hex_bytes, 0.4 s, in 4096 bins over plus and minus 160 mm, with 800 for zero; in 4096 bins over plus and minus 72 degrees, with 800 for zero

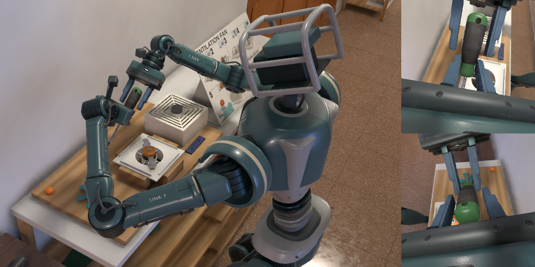R -156 953 1298, -41 58 -70, -90 -14 41, 50. L -171 964 1270, 28 57 77, 89 15 -43, 27. Base. Camera 1220, 4 63 77, 100 -6 0

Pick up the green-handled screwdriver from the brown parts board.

7FF8028097FF80E8019C1800800800800800800CA7800800800
